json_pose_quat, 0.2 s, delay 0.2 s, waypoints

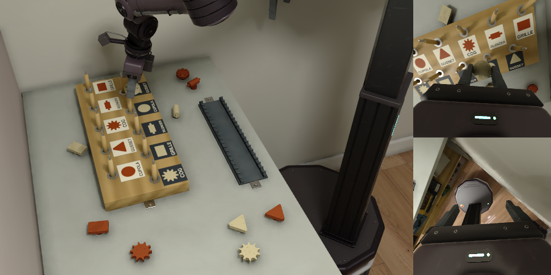R 278 -131 988, 0 0 -100, 0 -100 0, 110. L 493 384 935, 18 8 -98, 40 -92 0, 41. Base. Camera -206 1250 1788, 34 -64 -69, -88 -48 0
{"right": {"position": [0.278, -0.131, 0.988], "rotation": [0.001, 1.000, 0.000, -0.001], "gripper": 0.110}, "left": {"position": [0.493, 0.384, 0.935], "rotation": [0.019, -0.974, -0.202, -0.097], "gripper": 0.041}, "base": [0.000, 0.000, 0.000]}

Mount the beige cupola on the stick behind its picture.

{"right": {"rotation": [0.000, 1.000, 0.000, -0.001]}, "left": {"position": [0.517, 0.374, 0.931], "rotation": [0.022, -0.974, -0.202, -0.100], "gripper": 0.032}}
